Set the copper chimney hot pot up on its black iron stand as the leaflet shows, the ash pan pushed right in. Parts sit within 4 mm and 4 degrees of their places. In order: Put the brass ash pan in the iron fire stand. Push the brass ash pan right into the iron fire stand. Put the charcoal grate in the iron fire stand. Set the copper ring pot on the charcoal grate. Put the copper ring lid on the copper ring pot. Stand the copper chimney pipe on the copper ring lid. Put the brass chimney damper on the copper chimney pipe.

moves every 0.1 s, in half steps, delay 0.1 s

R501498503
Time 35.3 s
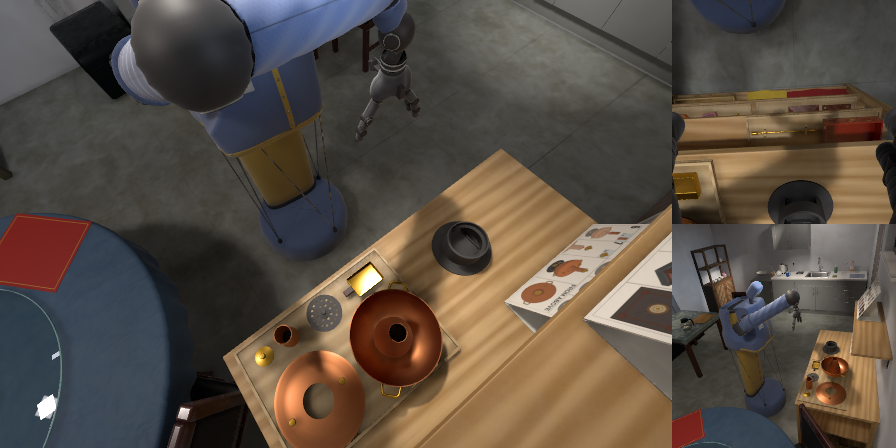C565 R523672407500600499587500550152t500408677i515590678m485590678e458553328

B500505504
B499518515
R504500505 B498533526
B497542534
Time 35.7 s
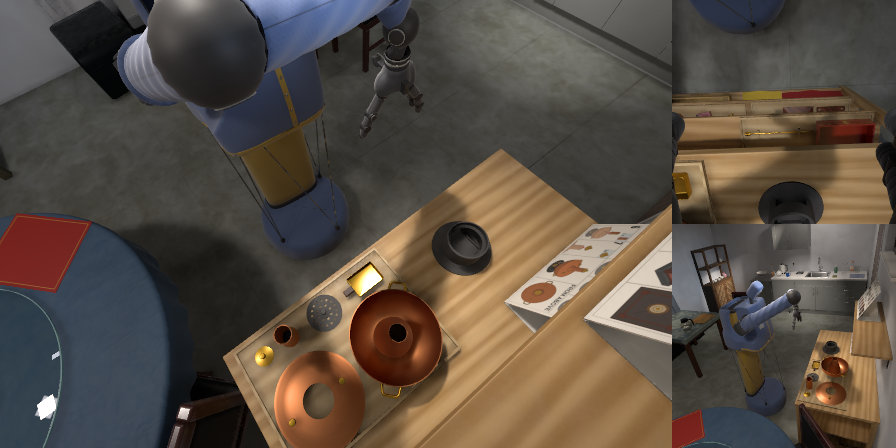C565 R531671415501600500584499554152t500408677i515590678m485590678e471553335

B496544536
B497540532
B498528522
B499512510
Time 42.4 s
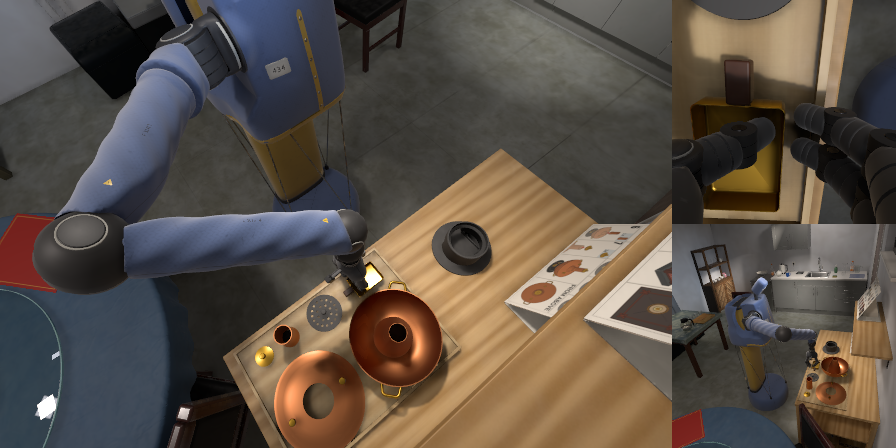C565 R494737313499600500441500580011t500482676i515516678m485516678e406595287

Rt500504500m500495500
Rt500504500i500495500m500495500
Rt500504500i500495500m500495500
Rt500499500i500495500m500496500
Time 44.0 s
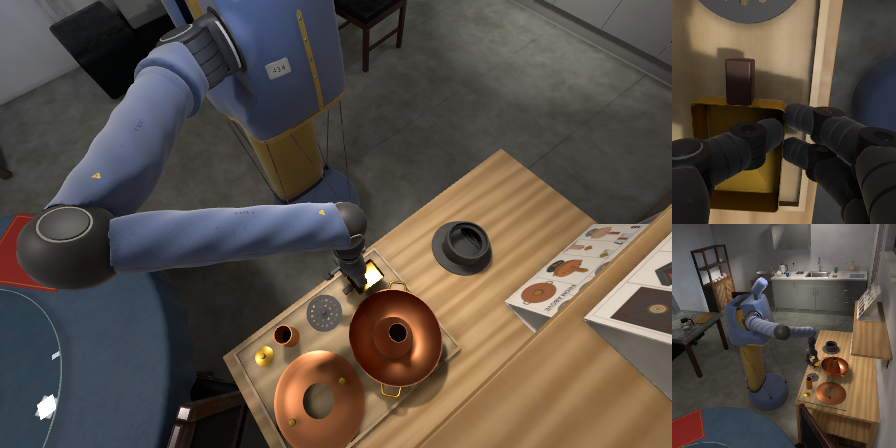C565 R494730313500600500441500580000t500489675i515508677m485508677e404591288

hold
hold
R509494515498504499500
R519490531498510499500
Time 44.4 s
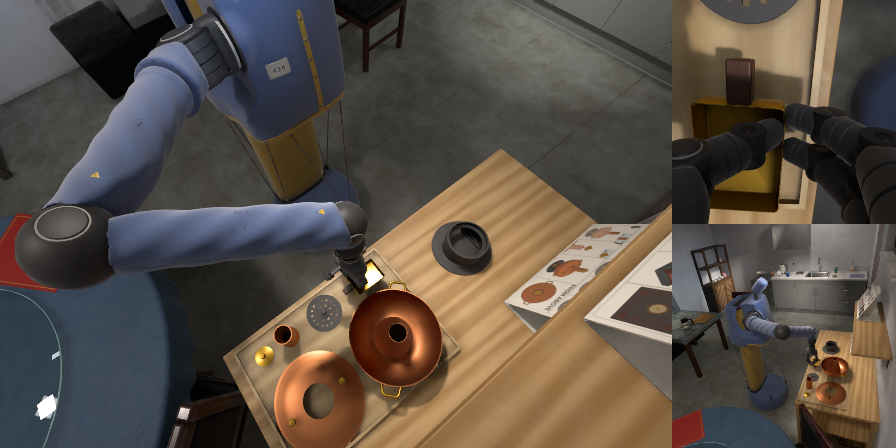C565 R495729314500600500442500581000t500489675i515508677m485508677e405591288

R534484551500518500500e542494503
R544480567500526500500e557492505
R549480573500532500500e563496508
R548482570500534500500e559502507
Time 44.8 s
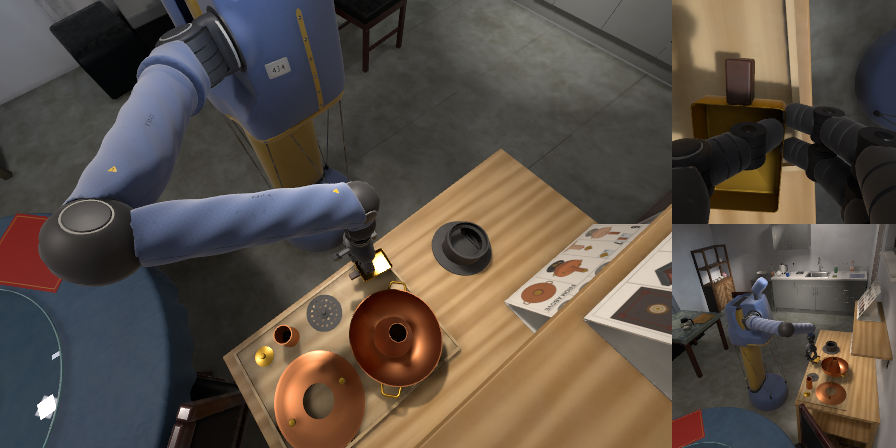C565 R504726327500600500458500591000t500489675i515508677m485508677e417589290

R547484566500536500500e561504508
R546486561500536500500e559504510
R546490558500536500500e555506509
R547492553501536498500e555510511
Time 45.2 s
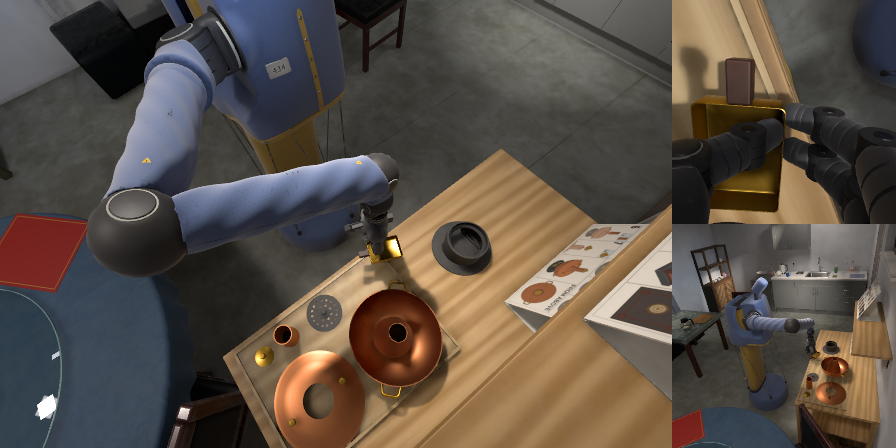C565 R513724338500600499481501598000t500489675i515508677m485508677e428589292

R549494550501536498500e555512511
R547496546500536500500e558516514
R549498545500536500500e557516515
R551500544501538498500e554516516
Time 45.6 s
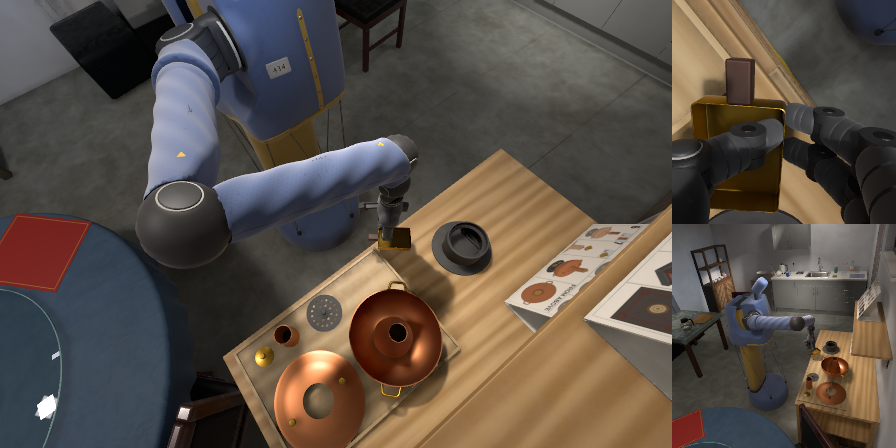C565 R524723349500600500510500600000t500489675i515508677m485508677e442590295

R553502543501536498500
R554502539500536500500
R557506538500536500500
R559508538500536500500
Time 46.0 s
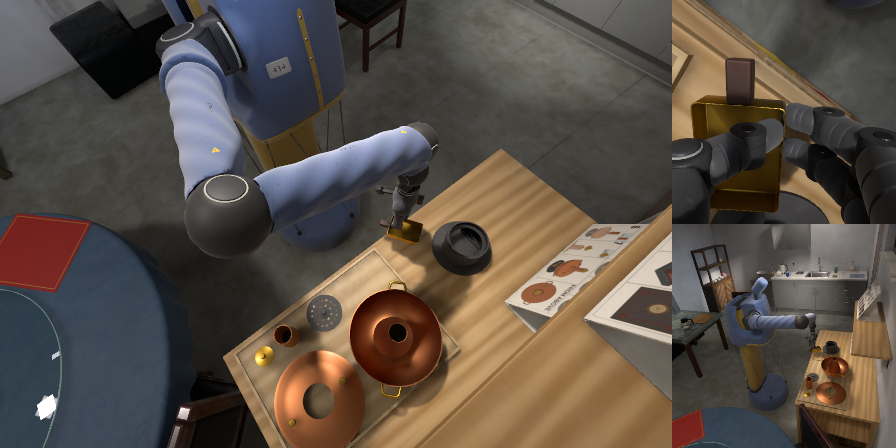C565 R536724357499600500538500593000t500489675i515508677m485508677e455594299

R561510536498536499500e559524525
R565514535498538499500e560522528
R570516534500536500500e561532529
R575518535500536500500e565534535
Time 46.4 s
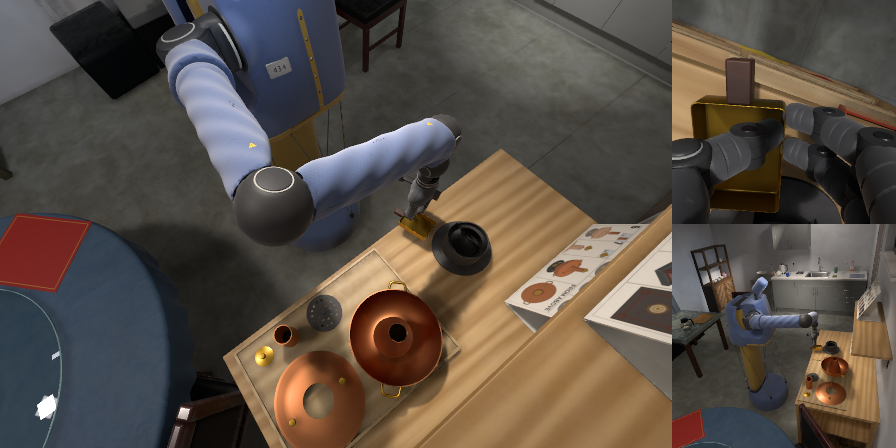C565 R550728364499600500563500578000t500489675i515508677m485508677e469599305

R576522533498532499500e565532537
R570520531498526499500e556534533
R551512523500518497500e538526523
R531508515500510497500e526514519
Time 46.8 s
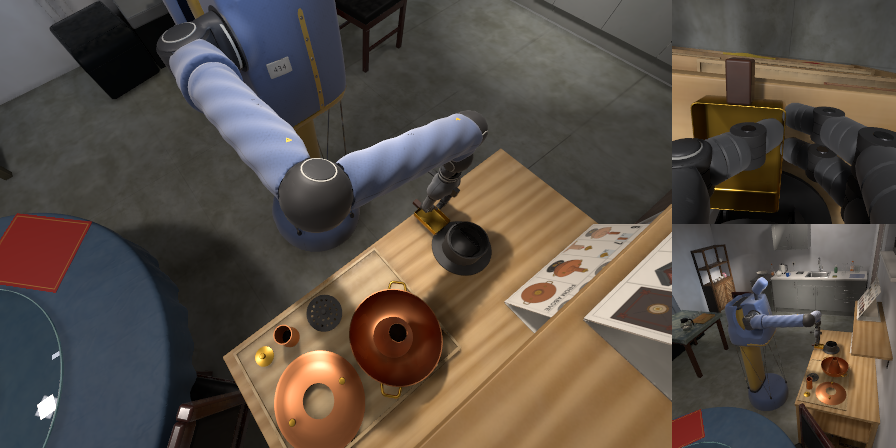C565 R567733371499600501579500561000t500489675i515508677m485508677e485607314

R515502507498504499500e512506510
Re505504504
hold
hold
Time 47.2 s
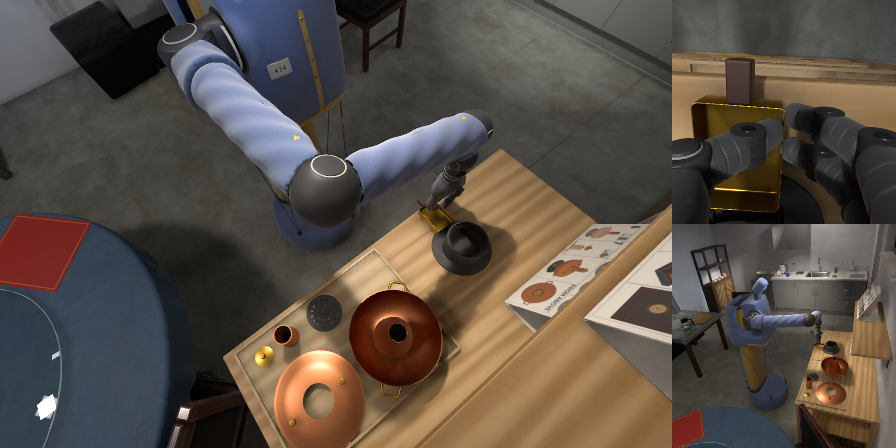C565 R569734372500600500581500559000t500489675i515508677m485508677e487608316

hold
hold
R507502495502500504500
R511506486505500507500
R519508477505500507500
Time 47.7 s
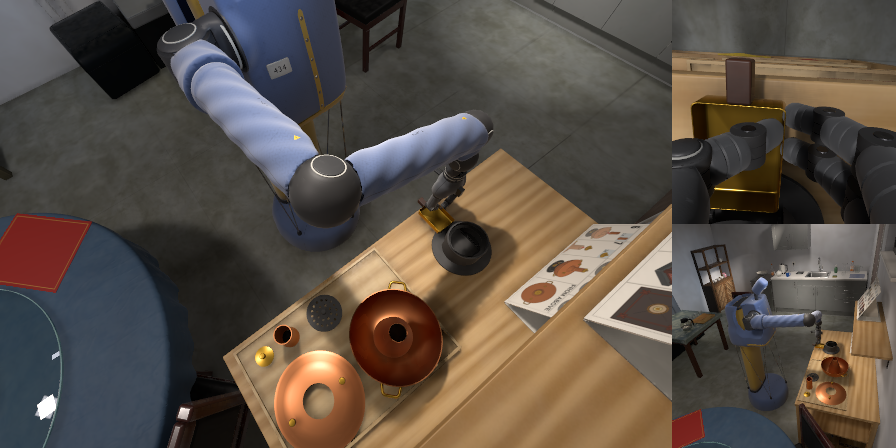C565 R570734371498600502580501559000t500489675i515508677m485508677e488609316

R524508471503500505500
R525504469
R525500469
R524498471
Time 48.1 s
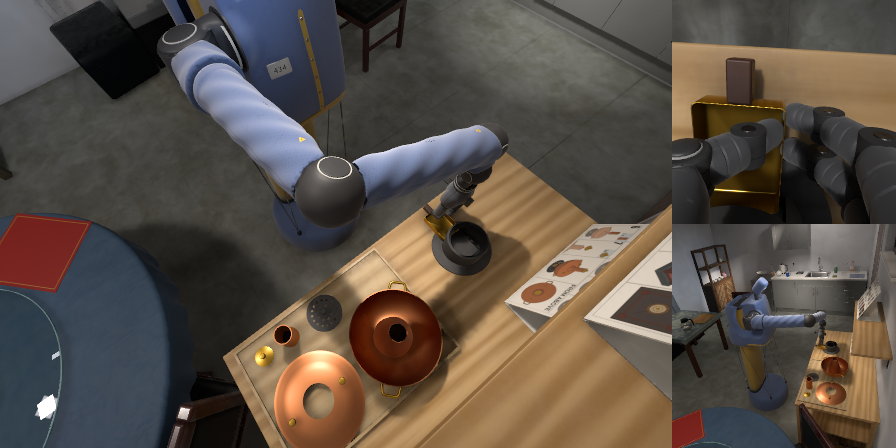C565 R575736364495600504580502559000t500489675i515508677m485508677e489610317

R523500472
R519502477
R515502484
R509500492
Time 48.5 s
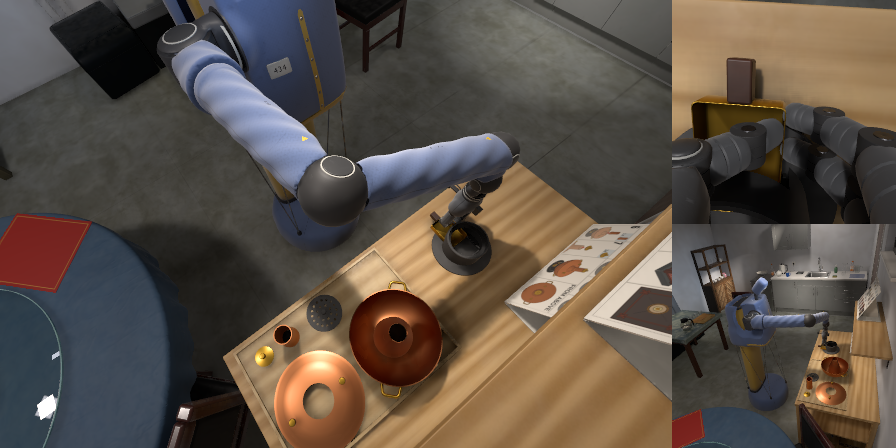C565 R579737358495600504580502559000t500489675i515509677m485508677e490611318

hold
hold
R500496503t500515493i500489495m500488495
R500494503t500505498i500496499m500496499
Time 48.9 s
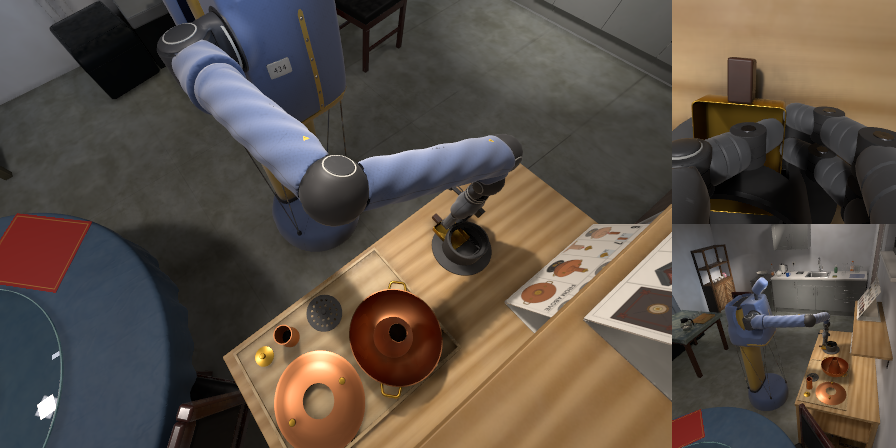C565 R580737357495600504580502559000t500489675i515509677m485508677e491611318

R500492503t500499500i500501500m500501500
R500490503t500498500i500502500m500502500e503496503
R498482506t500497500i500503500m500503500e503486505
R494472511t500497500i500504500m500504500
